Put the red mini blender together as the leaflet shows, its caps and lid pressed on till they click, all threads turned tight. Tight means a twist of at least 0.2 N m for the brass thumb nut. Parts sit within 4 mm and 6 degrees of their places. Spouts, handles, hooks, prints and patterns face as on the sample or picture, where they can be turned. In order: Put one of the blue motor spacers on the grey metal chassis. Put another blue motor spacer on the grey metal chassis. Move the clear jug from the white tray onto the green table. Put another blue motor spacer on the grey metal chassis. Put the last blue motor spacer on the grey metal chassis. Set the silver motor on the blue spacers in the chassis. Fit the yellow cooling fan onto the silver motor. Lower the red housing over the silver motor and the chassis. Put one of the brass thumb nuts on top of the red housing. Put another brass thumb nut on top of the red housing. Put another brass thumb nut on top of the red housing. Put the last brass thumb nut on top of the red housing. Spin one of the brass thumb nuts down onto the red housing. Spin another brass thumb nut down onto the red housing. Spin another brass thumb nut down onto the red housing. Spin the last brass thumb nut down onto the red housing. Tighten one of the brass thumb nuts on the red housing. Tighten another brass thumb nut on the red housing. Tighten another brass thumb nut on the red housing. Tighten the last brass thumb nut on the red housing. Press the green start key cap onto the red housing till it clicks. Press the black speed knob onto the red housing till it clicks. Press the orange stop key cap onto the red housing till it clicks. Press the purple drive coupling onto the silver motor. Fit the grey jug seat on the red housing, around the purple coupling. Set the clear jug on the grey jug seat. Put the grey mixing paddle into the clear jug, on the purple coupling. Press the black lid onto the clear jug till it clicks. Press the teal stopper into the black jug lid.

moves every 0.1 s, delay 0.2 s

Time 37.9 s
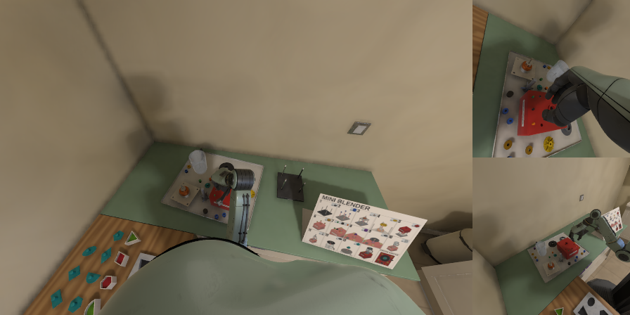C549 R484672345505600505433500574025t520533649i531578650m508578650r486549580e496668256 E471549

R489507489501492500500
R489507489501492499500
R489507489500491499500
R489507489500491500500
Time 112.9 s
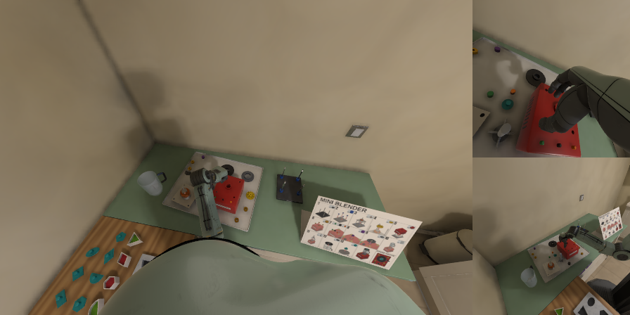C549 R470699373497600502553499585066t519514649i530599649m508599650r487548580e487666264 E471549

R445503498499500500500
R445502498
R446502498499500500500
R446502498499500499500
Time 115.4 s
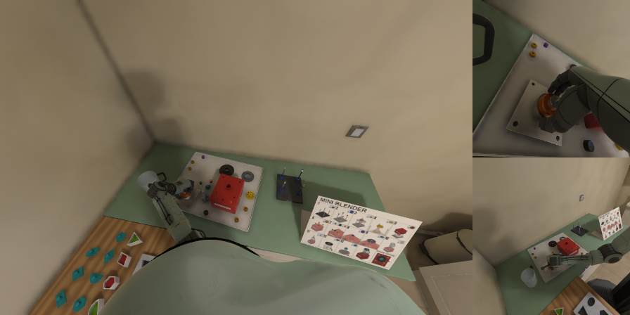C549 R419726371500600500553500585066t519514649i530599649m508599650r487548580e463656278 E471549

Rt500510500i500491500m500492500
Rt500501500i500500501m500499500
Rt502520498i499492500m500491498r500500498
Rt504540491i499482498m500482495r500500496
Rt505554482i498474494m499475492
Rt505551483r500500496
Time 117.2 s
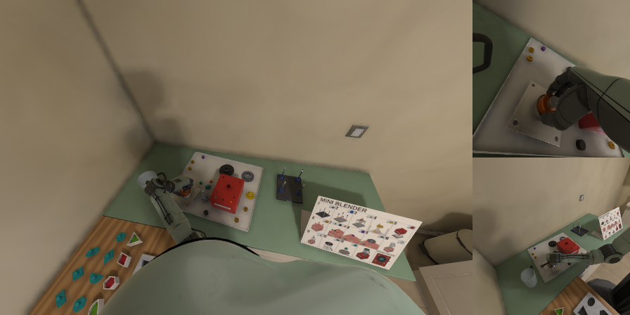C549 R419718370500600500553500585047t519525648i532589650m506593651r487551568e464657277 E471549

R500483500
R501468499
R505455500
R512449501500499500500
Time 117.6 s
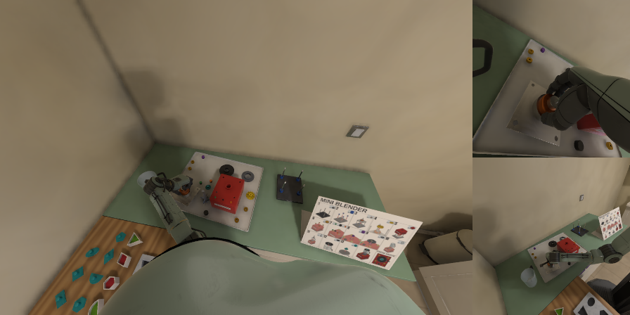C549 R419715370500600500553500585047t519525648i532589650m507594651r487551567e464657277 E471549

R525453502
R539463503500498499500
R549478504
R554487505500498500500
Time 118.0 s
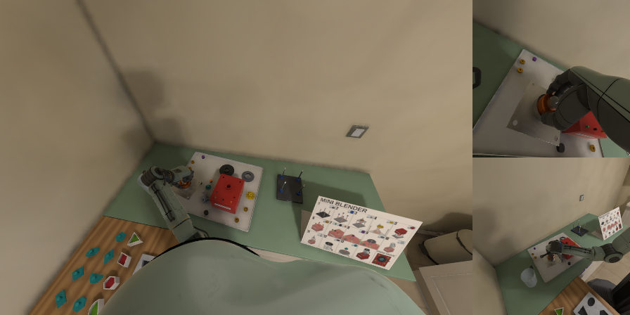C549 R427696371500600500552500586047t519525648i532589650m507594651r487551567e466658277 E471549

R555493505500498500500
R554494505500498499500
R554494505501498499500
R554494505501497499500
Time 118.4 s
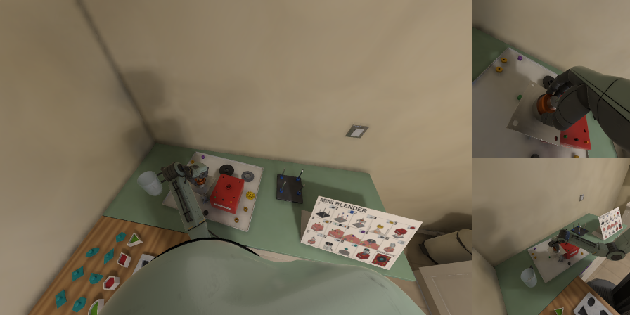C549 R450692374500600500549500587047t519525648i532589650m507594651r487551567e476662273 E471549

R554494504
R554493504501498500500i496474493m500471489
R554493505501498500500
R554493505501498499500
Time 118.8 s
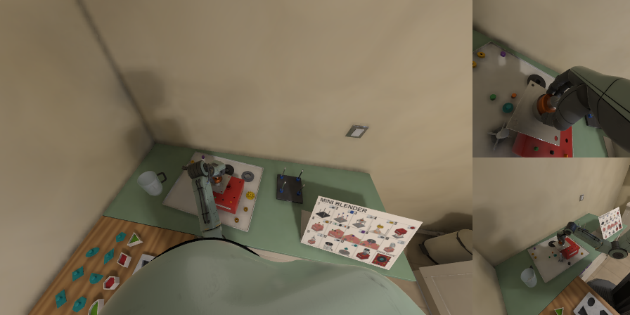C549 R474691376500600500546500589047t519525648i532589650m507594651r487551567e486664270 E471549

R553494504500498499500
R553493504501498499500
R554492505501498499500
R554493505501498499500
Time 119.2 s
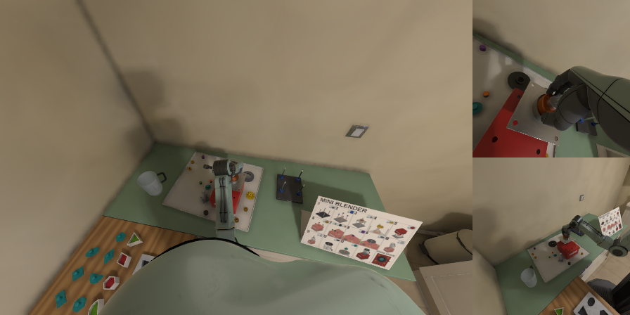C549 R498690378500600500542500591047t519525648i532589650m507594651r487551567e493665269 E471549

R553493505501498499500
R553493504501498499500
R553493504501498499500
R554493504501498499500
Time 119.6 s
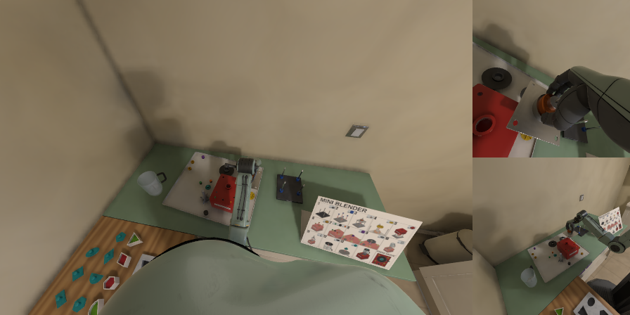C549 R521688381500600501539499592047t519525648i532589650m507594651r487551567e499664271 E471549

R554493505501498499500
R554493505500498499500t508549481
R553493505500498499500
R553492505501498499500
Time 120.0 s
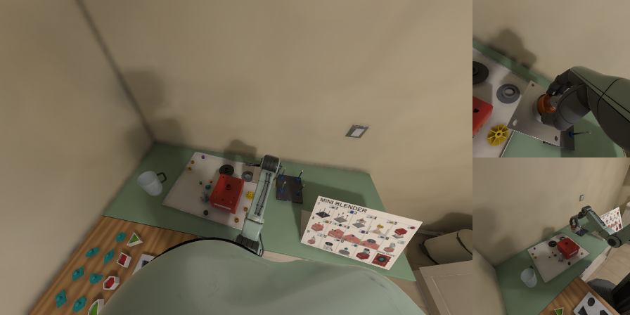C549 R546687384501600502535498593047t519525648i532589650m507594651r487551567e508661277 E471549

R553492504501498499500
R553492504501498499500
R553492504501497500500
R550494504
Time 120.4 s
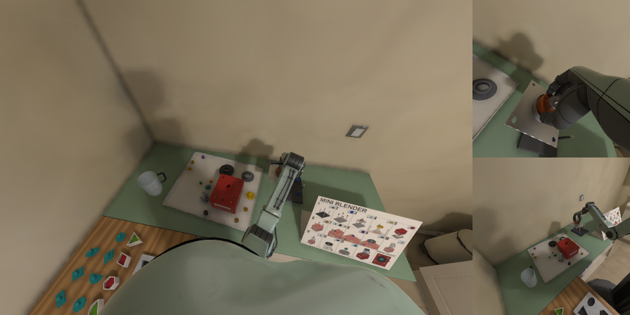C549 R569686386501600502532498595045t522525649i532589650m507590650r487551567e519656284 E471549

R536500503501499499500t503549480m500475490
R519507501
R506505499
R500498499501500499500
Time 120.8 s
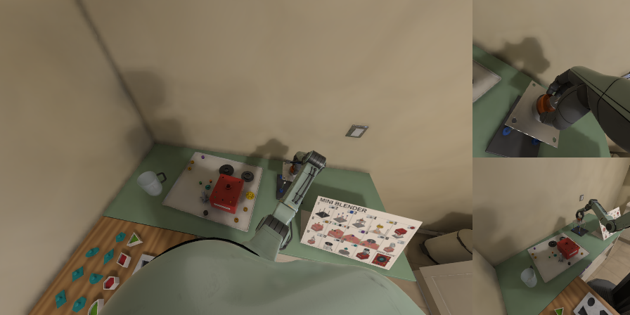C549 R588687388500600502529498596045t522525649i532589650m507590650r487551567e531648289 E471549

hold
hold
hold
hold
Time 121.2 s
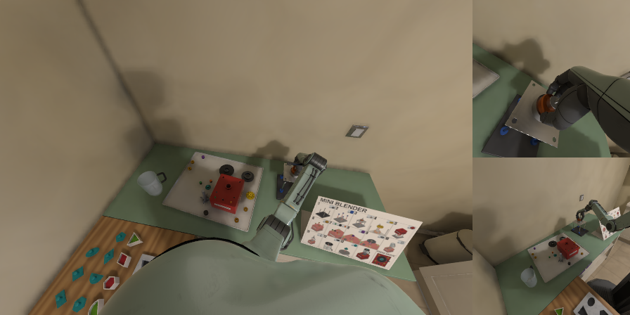C549 R590689388501600503529497596045t521525649i532589650m507590650r487551567e533648289 E471549

R498494499
hold
hold
hold
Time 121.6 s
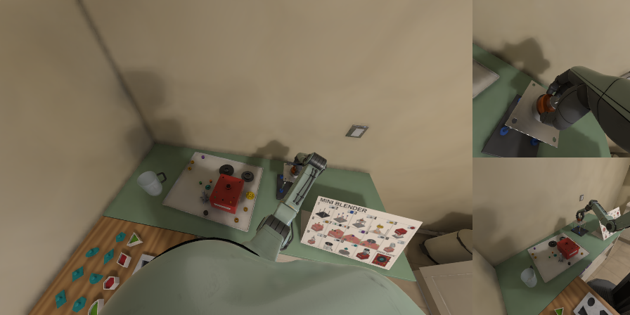C549 R589689388501600503529497596045t521525649i532589650m507590650r487551567e532648289 E471549

hold
R499497499500499499500t503549480i495474492m501475490
R499499498500497498500
R499500497501497497500
R499499498501498497500
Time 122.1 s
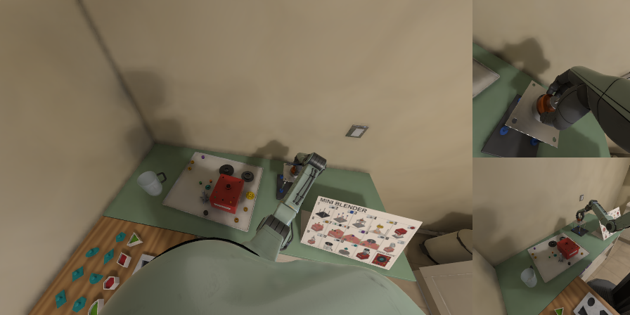C549 R589689388502600503528497596046t521525649i531589650m507591650r487551567e532648289 E471549

R499497498
hold
hold
hold
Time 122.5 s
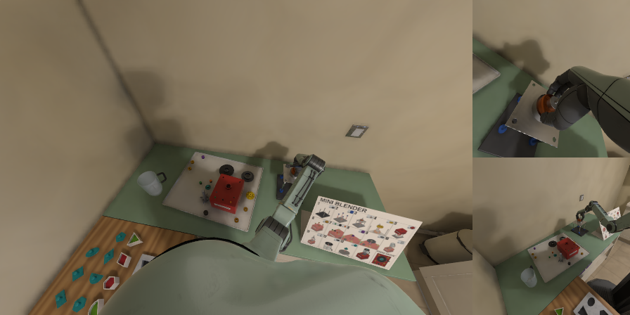C549 R589690387505600503525495597046t521525649i531589650m507591650r487551567e531649288 E471549

R499500499
R499504500500500499500t502549480i497474493
R499506499
R500503499
hold
